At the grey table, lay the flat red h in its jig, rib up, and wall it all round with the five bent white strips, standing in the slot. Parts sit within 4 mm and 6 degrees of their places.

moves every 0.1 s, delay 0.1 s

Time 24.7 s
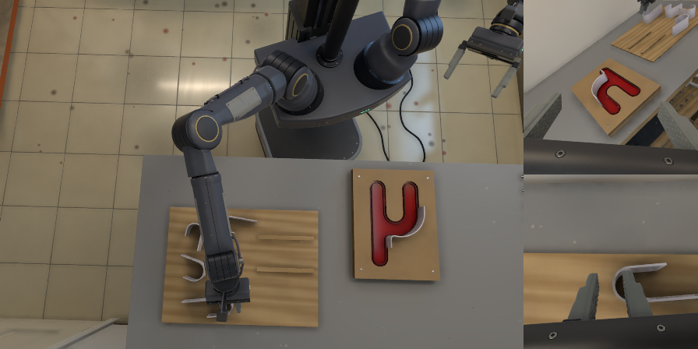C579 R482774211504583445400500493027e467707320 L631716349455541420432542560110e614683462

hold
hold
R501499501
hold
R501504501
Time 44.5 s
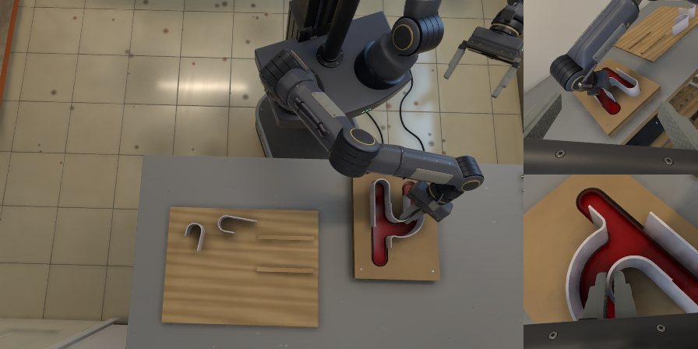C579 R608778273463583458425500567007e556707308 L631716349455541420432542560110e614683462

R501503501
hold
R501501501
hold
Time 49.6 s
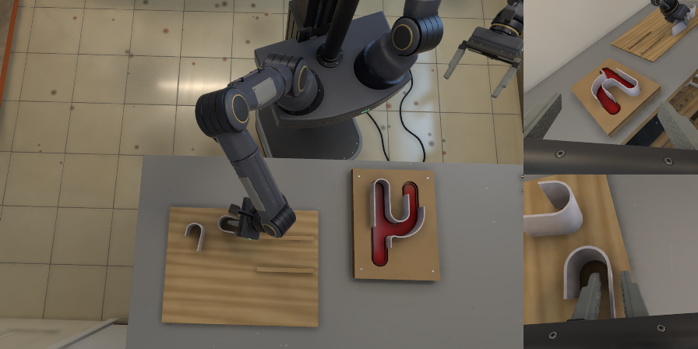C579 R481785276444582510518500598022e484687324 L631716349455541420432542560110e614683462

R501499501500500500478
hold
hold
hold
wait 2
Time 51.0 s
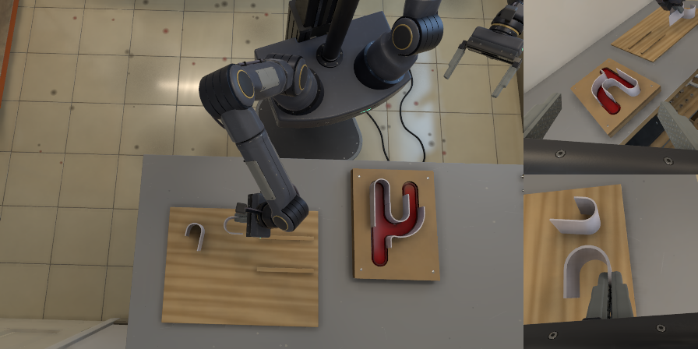C579 R488767274442582501501500600002e487679333 L631716350455541420432542560110e614683462

R537491490500481500500
R539497490500481500500
R540499490500481500500
R541500490500480500500
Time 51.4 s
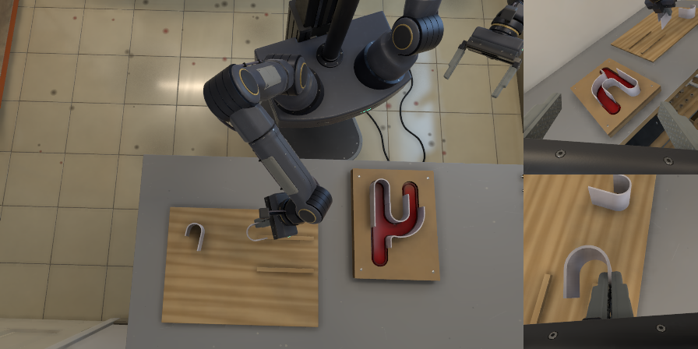C579 R503763269445582485474500596002e489679332 L631716349455541420432542560110e614683462

R540500490500480500500
R540500490499480499500
R541500490500481499500
R541499490500481500500
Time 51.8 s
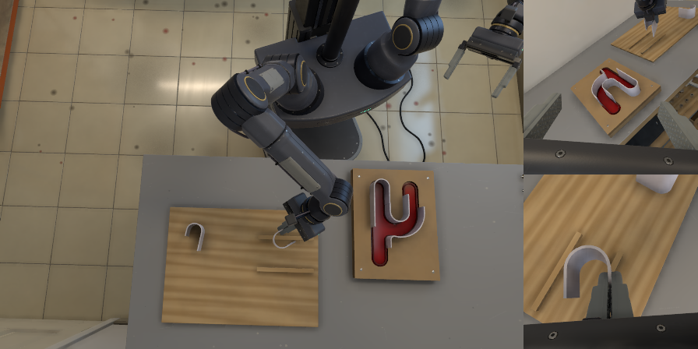C579 R519763264451582470448500585002e493680327 L631716349455541420432542560110e614683462

R541500491500481500500e508510485
R541499491499480500500e507510486
R541500491499480500500
R541499491500481500500
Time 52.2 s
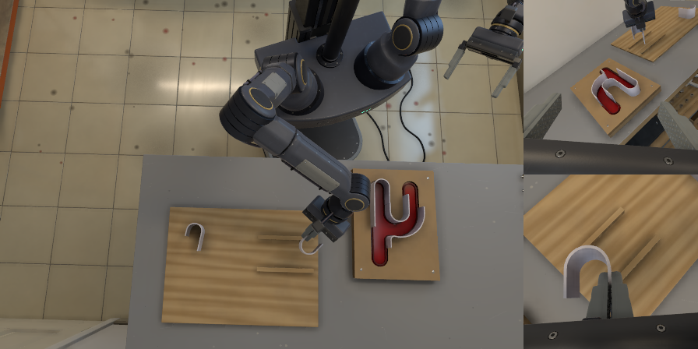C579 R536763260461582458426500568002e497683322 L631716349455541420432542560110e614683462

R541500491500481500500
R541499491500480500500
R542499491500480499500
R541500492500480499500
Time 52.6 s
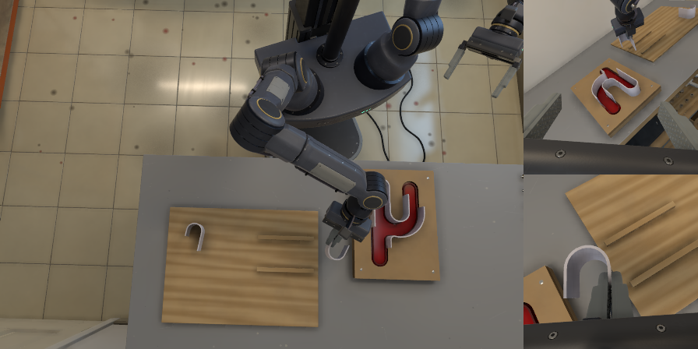C579 R552763256473582449411499545002e502685317 L631716349455541420432542560110e614683462

R542500492499480499500
R542500492499480500500
R543501492500481500500e512515483
R542503493500484500500e515517482
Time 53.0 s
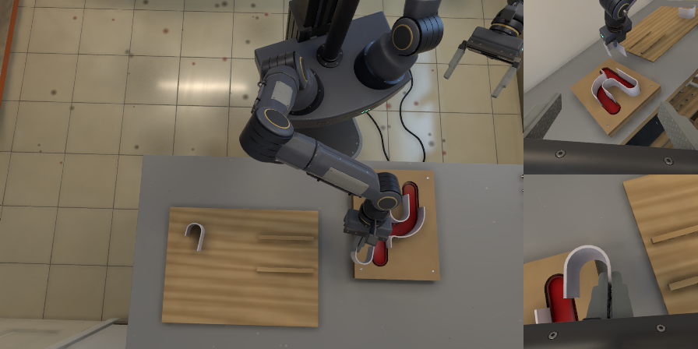C579 R569763252489582444402499518002e507688313 L631716350455541420432542560110e614683462

R540504493499488500500
R532506495499493499500
R521508497500497500500
R510506499500499500500
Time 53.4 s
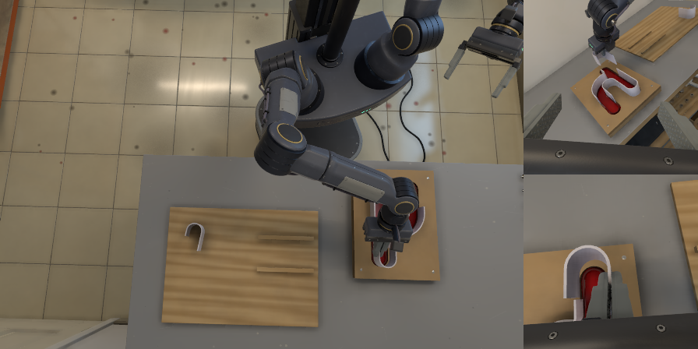C579 R584766248498582443400500504002e514694307 L631716349455541420432542560110e614683462

hold
hold
hold
R501502501
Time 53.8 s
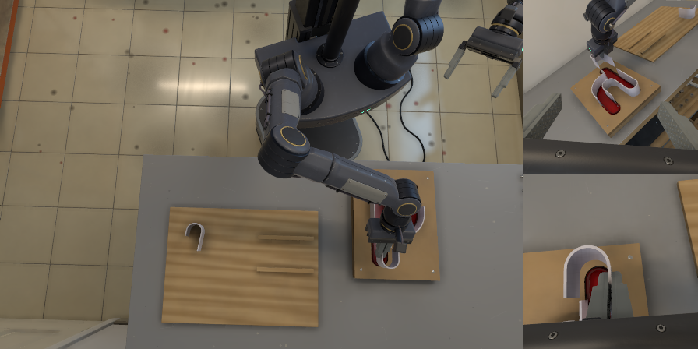C579 R585767248498582443400500503002e516695306 L631716350455541420432542560110e614683462

R501505501500500499500
R501511501
R500515501
R501519502
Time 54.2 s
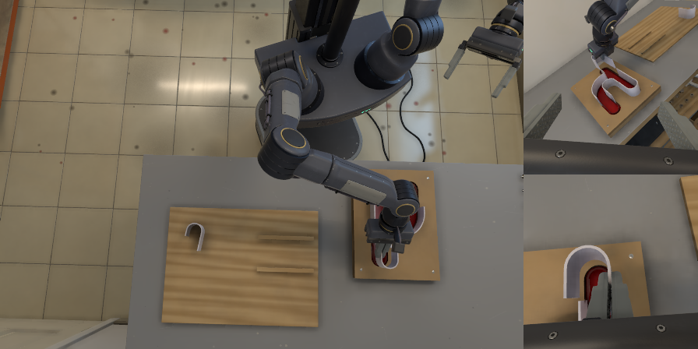C579 R586770248499582443400501503002e516696305 L631716350455541420432542560110e614683462

R501518503
R501516503
R500513503
R499508502
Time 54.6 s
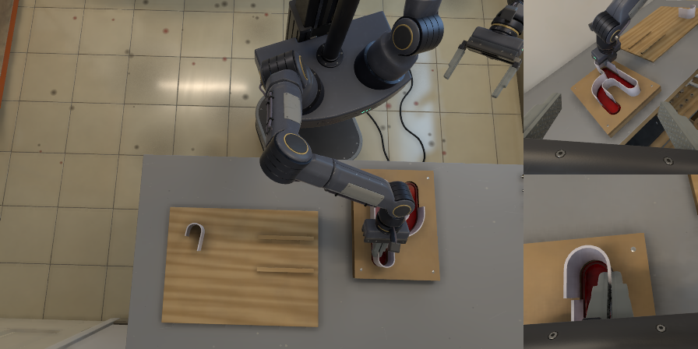C579 R586777248499582443400501503002e517699303 L631716349455541420432542560110e614683462

R499504502
R501502501
R502501500
R503501501
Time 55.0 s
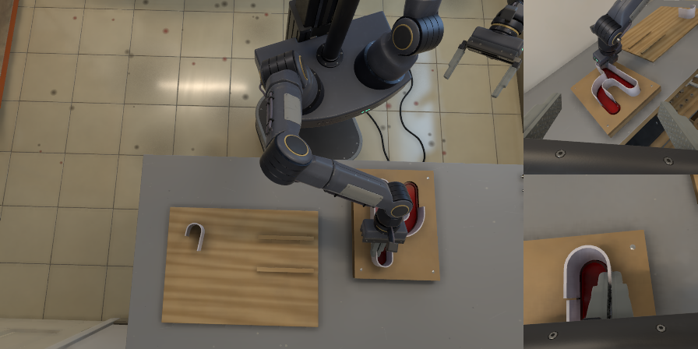C579 R585779248499582443400501503002e517700303 L631716350455541420432542560110e614683462

R502501503
R501501504
R500501504
R500502502
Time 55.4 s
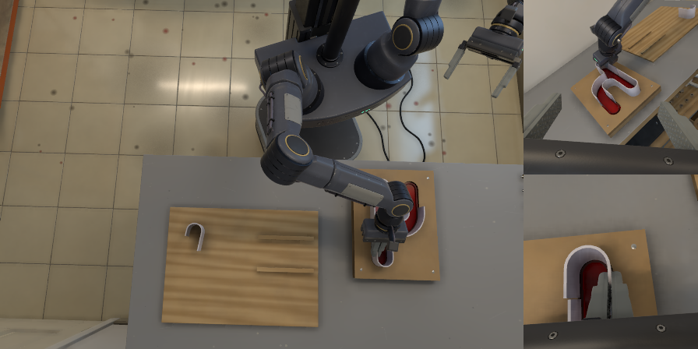C579 R586779249499582443400501503002e518700303 L631716349455541420432542560110e614683462

R500503500
hold
hold
hold
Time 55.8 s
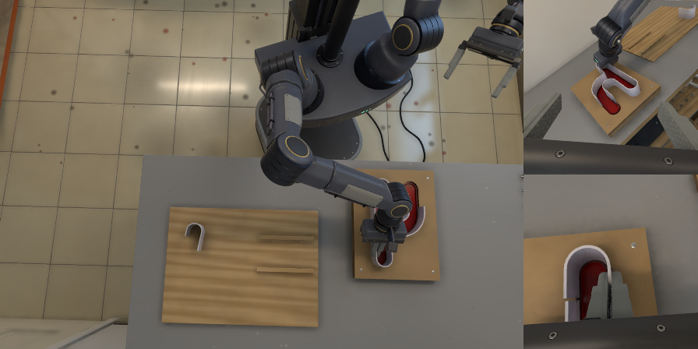C579 R585780249499582443400501503002e518700302 L631716349455541420432542560110e614683462

R501501502
R501503502500500500520
R501503501
hold
hold
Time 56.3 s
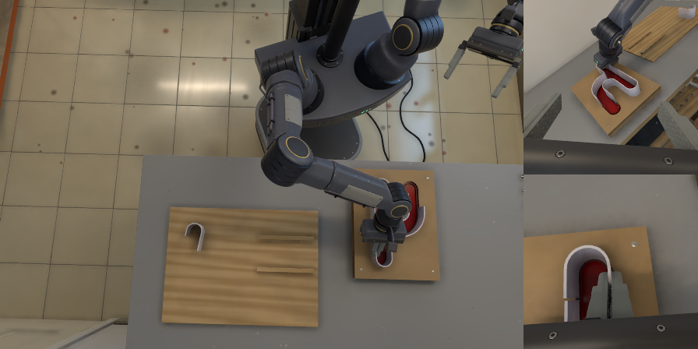C579 R586781249499582443400501503007e518701302 L631716349455541420432542560110e614683462

hold
hold
R501498502
R501486502
R498472502
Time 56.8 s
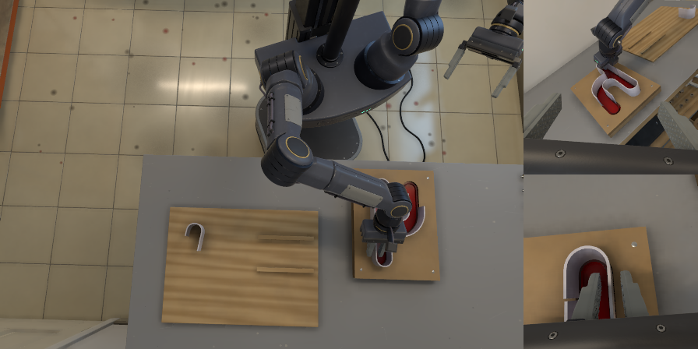C579 R586781249499582443400501503022e518701302 L631716349455541420432542560110e614683462

R484466502e480486511
R467469503500501501500e468483515
R452480504500502501500e461483519
R446490504500502500500e459484522
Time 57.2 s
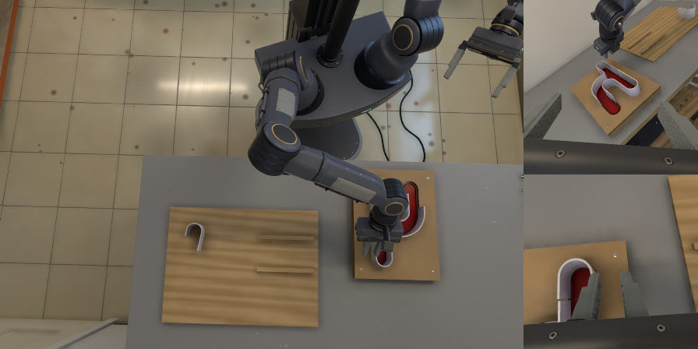C579 R577768249498582443400500504022e511695307 L631716349455541420432542560110e614683462

R443499504500502500500e460487523
R442501505500502500500e463488525
R442501505500503500500e466488527
R442501505500503500500e470488529
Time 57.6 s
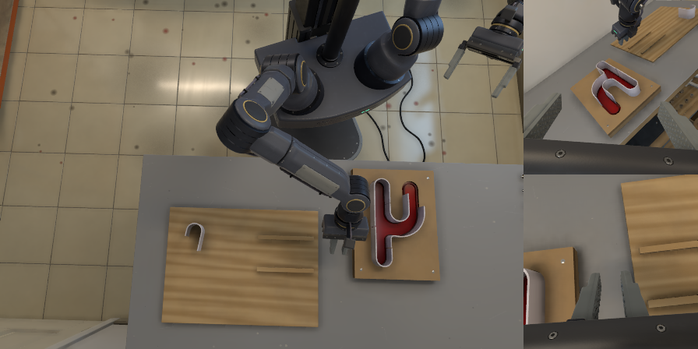C579 R553767251496582443400500507022e495687317 L631716349455541420432542560110e614683462

R444500505500502501500e475489530
R443500505500502501500
R442500504500503500500
R443501504500503500500
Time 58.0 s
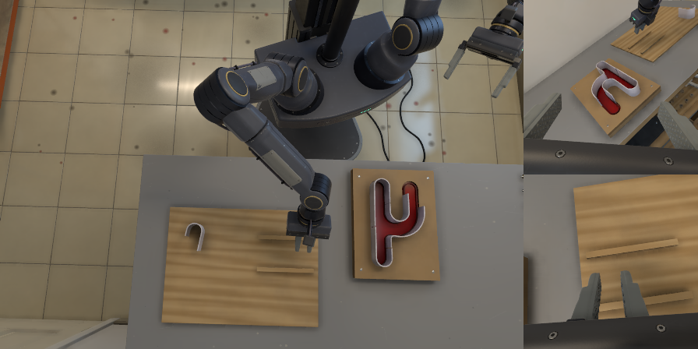C579 R529768252494582443401500510022e484682331 L631716350455541420432542560110e614683462

R442501505500503500500
R442501505
R443501505500502500500
R444501505500503501500
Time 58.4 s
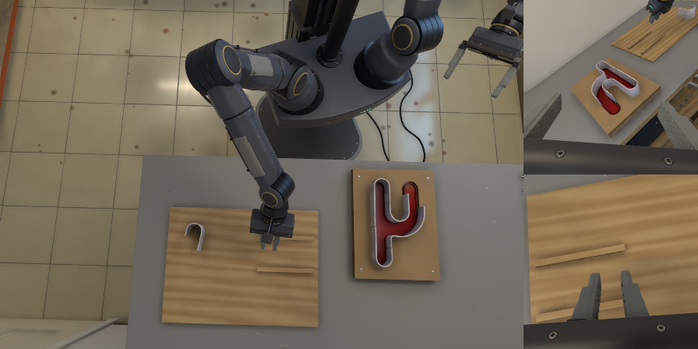C579 R505768254493582443401501513022e480677345 L631716350455541420432542560110e614683462

R443500505500503501500
R443500504500503500500e487504511
R443501504e483508509
R444503505500502500500e480511507
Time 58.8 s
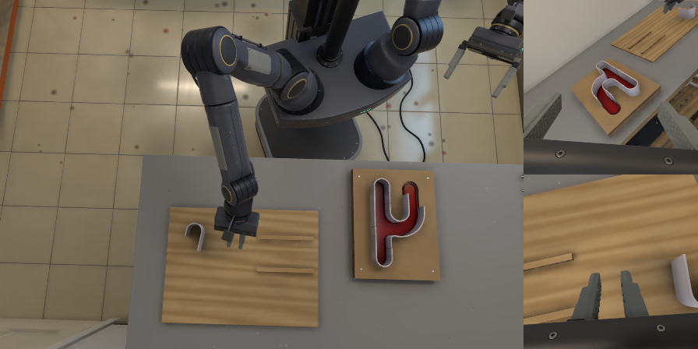C579 R482769255490582444402500518022e478675352 L631716350455541420432542560110e614683462

R449505505
R456508504500501501500
R469511503
R480513503
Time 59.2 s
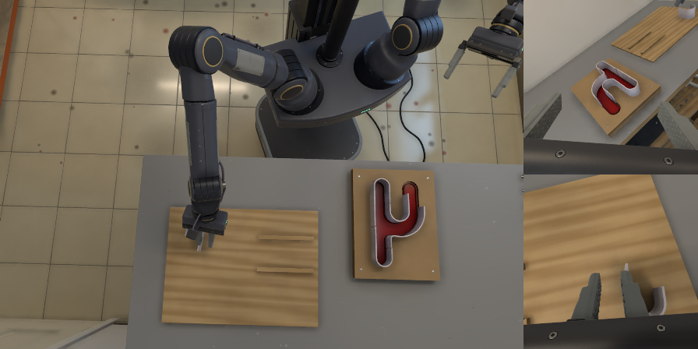C579 R462772256489582444402500519022e471679355 L631716350455541420432542560110e614683462

R491508503
R497502502
hold
hold
R501511502
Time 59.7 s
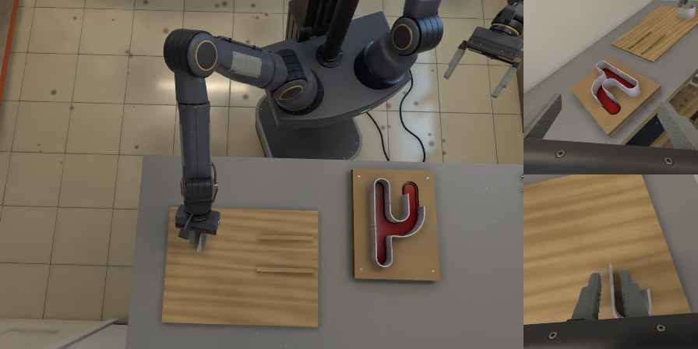C579 R458775257489582444402500519022e468681355 L631716349455541420432542560110e614683462

R501521502
R501525502
R501520502
R501511502
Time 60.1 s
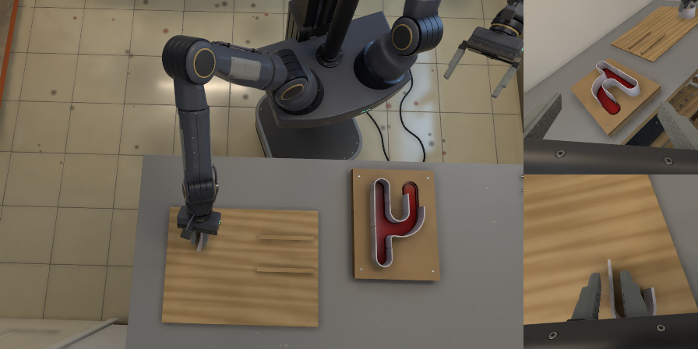C579 R458782257489582444402500519022e467683352 L631716349455541420432542560110e614683462

hold
R501500501
R501499501499500500478
hold
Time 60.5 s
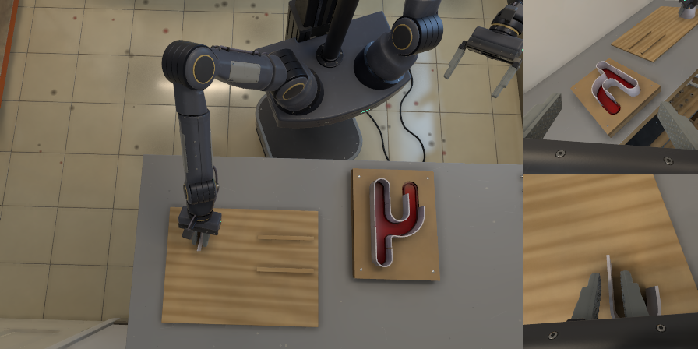C579 R458785257489582444402500519022e466684350 L631716350455541420432542560110e614683462

hold
hold
hold
hold
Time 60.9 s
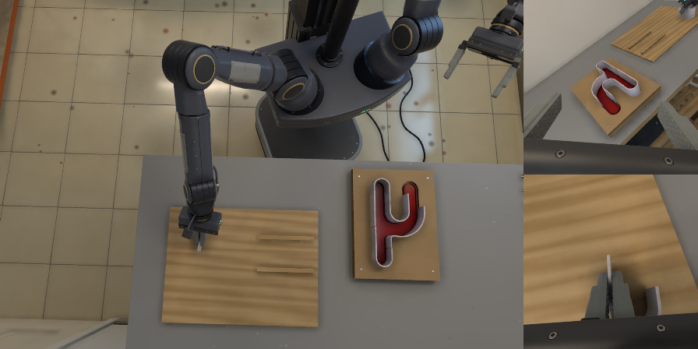C579 R458785257489582443402500519002e467684350 L631716350455541420432542560110e614683462

R501498501
R501487502
R503473502
R509460504
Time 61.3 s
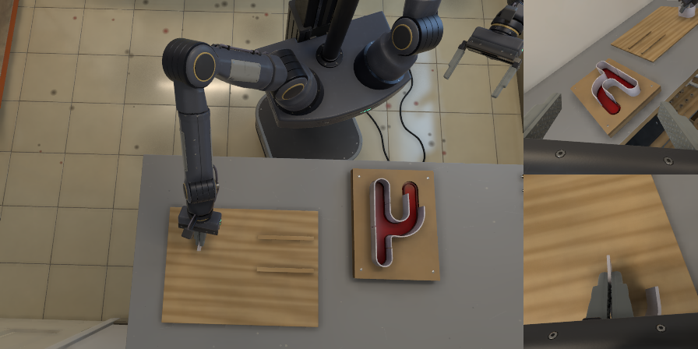C579 R458782257489582443402500519002e467684351 L631716349455541420432542560110e614683462

R519455505
R534461508
R546473510500498500500
R553486512
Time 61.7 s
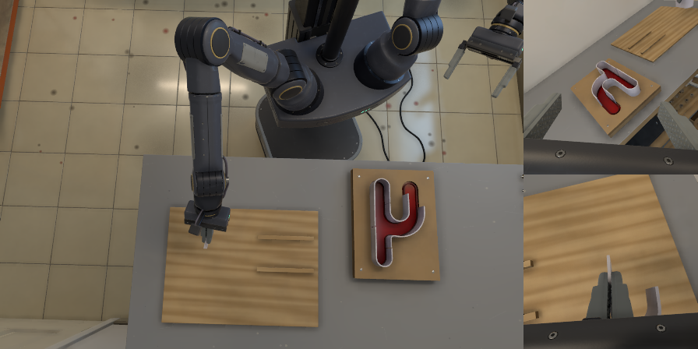C579 R468766259489582443402500519002e475675358 L631716350455541420432542560110e614683462

R555494513500498499500
R556498513500498499500
R556499512
R557500513500498500500
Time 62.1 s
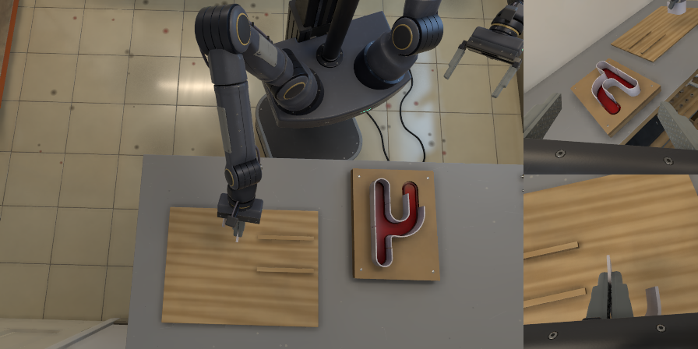C579 R490763263491582443401500516002e485669361 L631716349455541420432542560110e614683462

R556500513500498500500
R557500513
R556499512500498500500e488511477
R558500513
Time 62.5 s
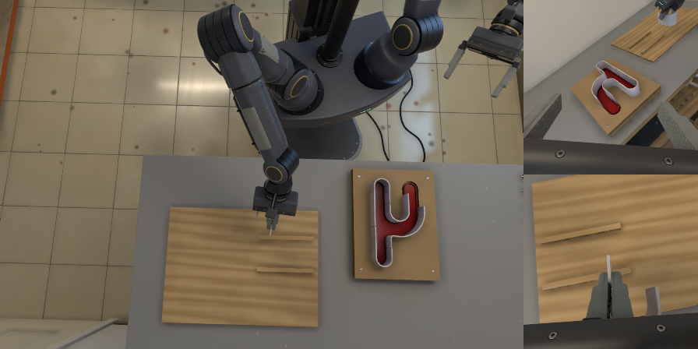C579 R513763268492582443401500514002e487669358 L631716350455541420432542560110e614683462

R557500513500498499500
R557500513
R557500513501498500500
R557500512
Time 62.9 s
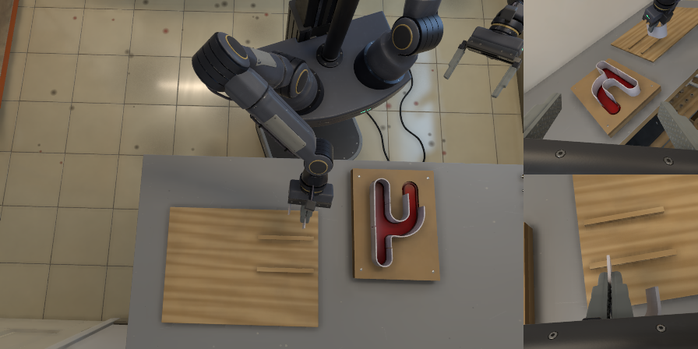C579 R536763273493582443401500512002e484674346 L631716350455541420432542560110e614683462

R557500512500498500500e518519451
R557500513e526519453
R557500513500498500500e533518457
R557500513500498500500e539516463
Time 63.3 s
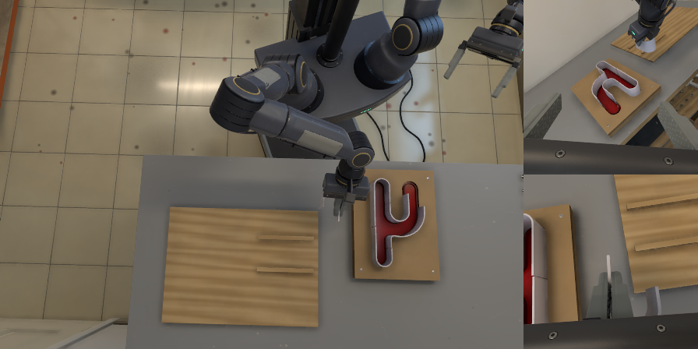C579 R559763277494582443400500510002e492681327 L631716349456541420432542560110e614683462

R558499513500498499500e543516468
R556499513500498499500e545515474
R556500513500498500500e547515479
R557500513499498500500e550515484
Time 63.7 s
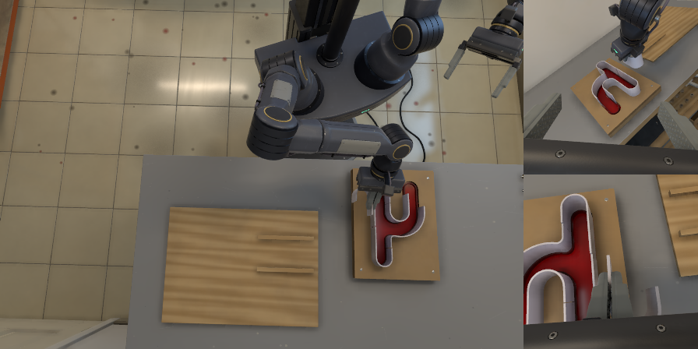C579 R582763282496582443400500507002e509687313 L631716349456541420432542560110e614683462

R557500513499498500500e550515489
R557500513e550515493
R555501512500498500500e548516496
R549503511
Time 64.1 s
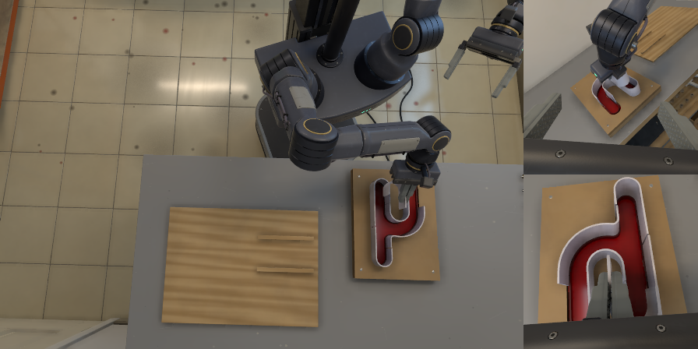C579 R606764286497582443400500505002e531693309 L631716349456541420432542560110e614683462

R543504510
R532507508
R521508506
R511506503
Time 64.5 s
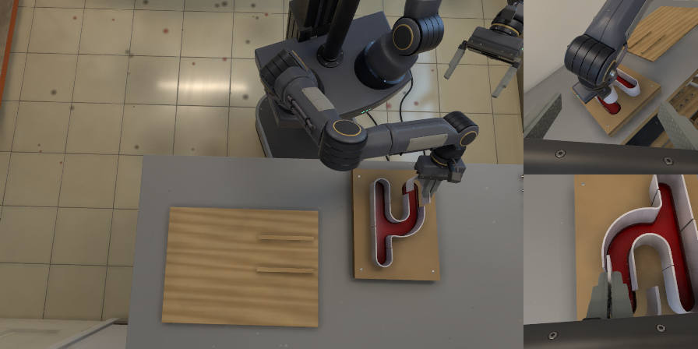C579 R621766289497582443400500504002e548698310 L631716349455541420432542560110e614683462

hold
hold
hold
R501502502
R501505502
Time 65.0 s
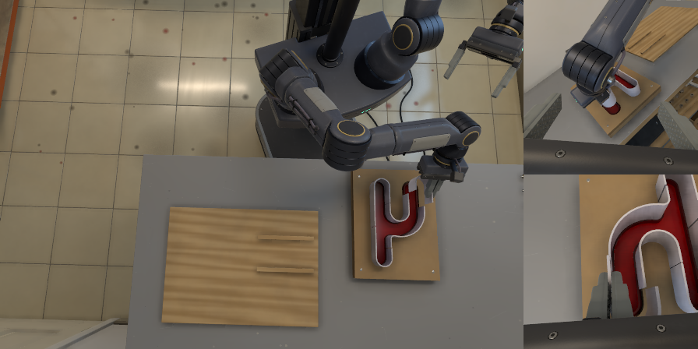C579 R623767290498582443400500503002e550699310 L631716350455541420432542560110e614683462

R501511502
R500516501
R500519501
R500519500
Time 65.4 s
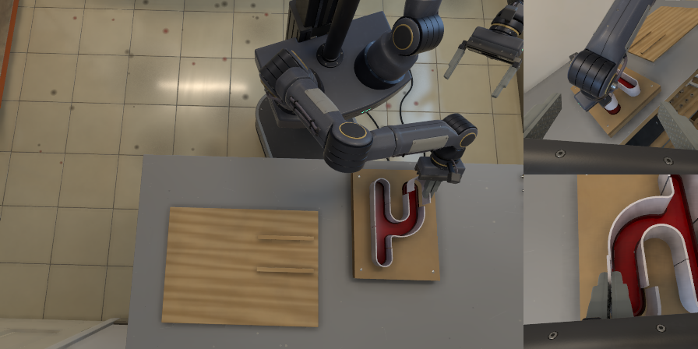C579 R623772290498582443400500503002e551701309 L631716349455541420432542560110e614683462

R501516500
R500513500
R500508501
R499505501
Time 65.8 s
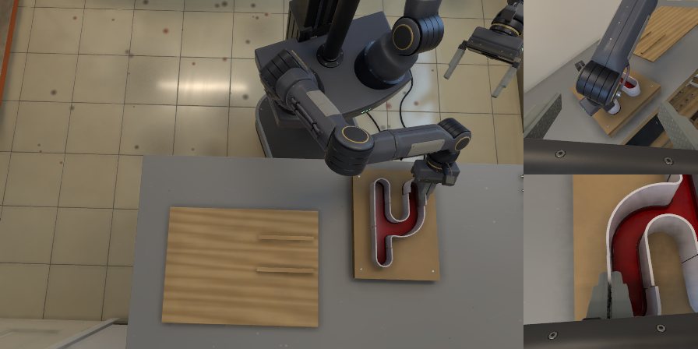C579 R623778289498582443400500503002e553704308 L631716349455541420432542560110e614683462

R500502500
R502501500
R503500501
R502500503
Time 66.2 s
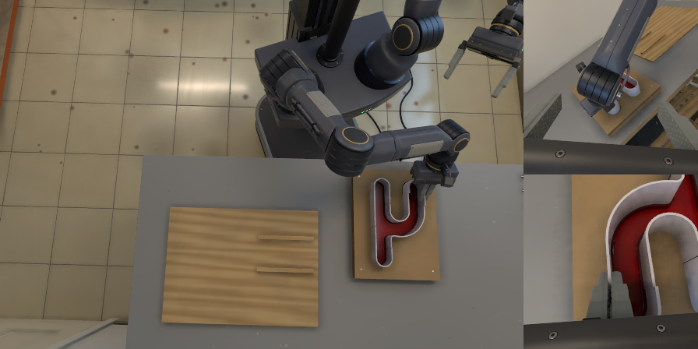C579 R623779289498582443400500503002e553704308 L631716349455541420432542560110e614683462

R501500503499500499500
R499501503
R499502502
R500504501
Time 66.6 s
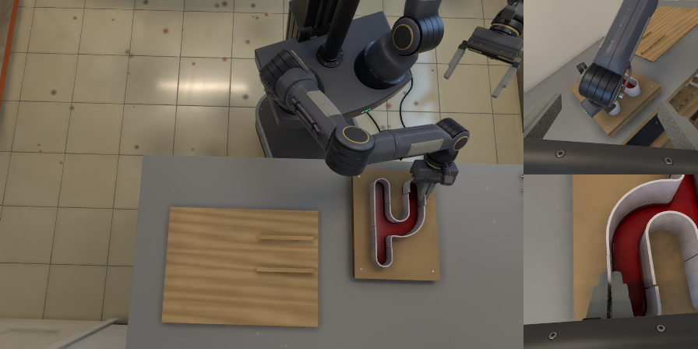C579 R623779290499581442400501503002e553704308 L631716350455541420432542560110e614683462

hold
hold
R500500500
R500497500500499500500
hold
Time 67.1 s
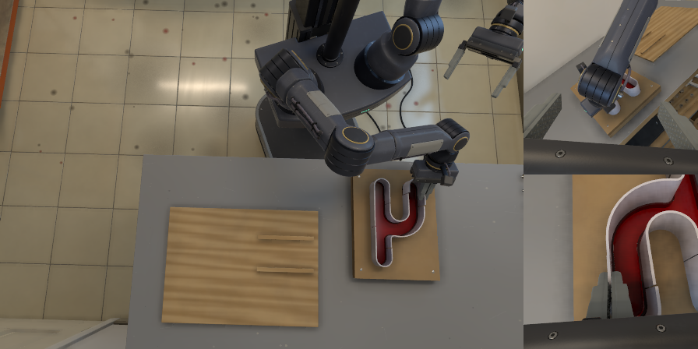C579 R623779289499582443400501503002e553704308 L631716349455541420432542560110e614683462

hold
R501501501
R502502501
R502502502
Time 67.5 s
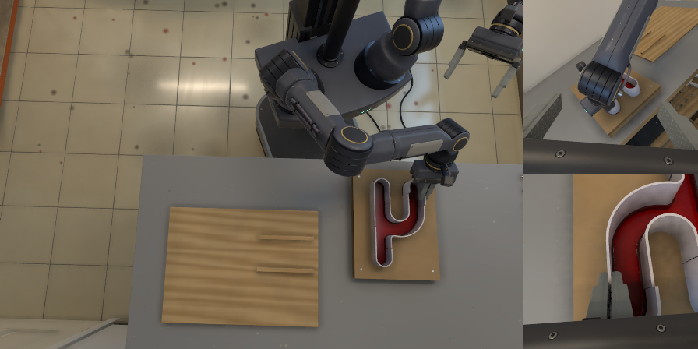C579 R623778289499582443400501502002e552704308 L631716349455541420432542560110e614683462

R501501503e500505497
R499501502
R498501501
R499501500
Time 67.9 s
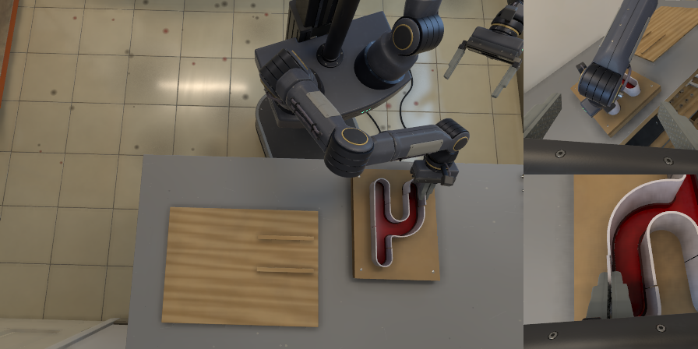C579 R623779289499582442400501503002e553705307 L631716350455541420432542560110e614683462

R501500500
R502502500
R501503502
hold
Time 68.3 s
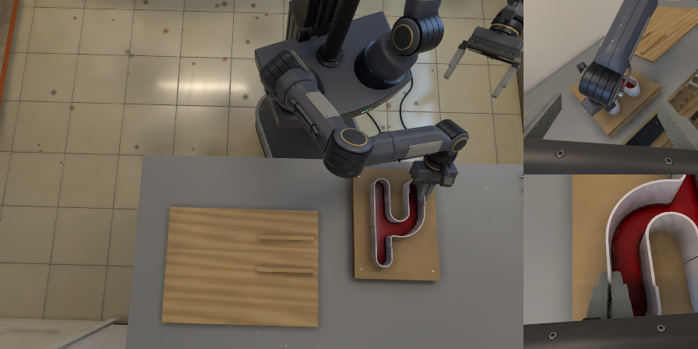C579 R623779289499582443400501503002e552705307 L631716349455541420432542560110e614683462

hold
R501500501
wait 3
R500502502
R500504502499500500520
